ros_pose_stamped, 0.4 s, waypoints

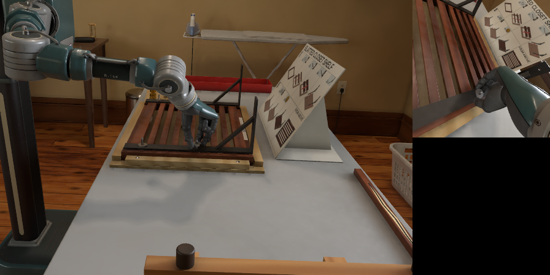R 575 -405 60, 1 0 -100, 71 70 1, 18, tips 15 29 125, 24 62 126, 6 63 126, -10 43 56, -22 42 51. Base. Camera 581 -1365 464, 2 93 -38, 100 0 5
pose: {position: {x: 0.5746, y: -0.4054, z: 0.0602}, orientation: {x: 0.385, y: 0.923, z: 0.003, w: 0.002}}
gripper: {position: 0.0181}
thumb: {thumb_x: 0.0151, thumb_y: 0.0292, thumb_z: 0.1248}
index: {index_x: 0.0240, index_y: 0.0617, index_z: 0.1256}
middle: {middle_x: 0.0057, middle_y: 0.0629, middle_z: 0.1257}
ring: {ring_x: -0.0102, ring_y: 0.0428, ring_z: 0.0558}
little: {little_x: -0.0217, little_y: 0.0418, little_z: 0.0509}
base: {forward: 0.0000, left: 0.0000, turn_left: 0.000}

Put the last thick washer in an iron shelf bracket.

pose: {position: {x: 0.5747, y: -0.4053, z: 0.0562}, orientation: {x: 0.384, y: 0.923, z: 0.000, w: -0.002}}
gripper: {position: 0.0277}
thumb: {thumb_x: 0.0150, thumb_y: 0.0235, thumb_z: 0.1246}
index: {index_x: 0.0239, index_y: 0.0678, index_z: 0.1256}
middle: {middle_x: 0.0057, middle_y: 0.0678, middle_z: 0.1255}
ring: {ring_x: -0.0105, ring_y: 0.0423, ring_z: 0.0562}
little: {little_x: -0.0210, little_y: 0.0409, little_z: 0.0518}
base: {forward: 0.0008, left: -0.0003, turn_left: 0.001}
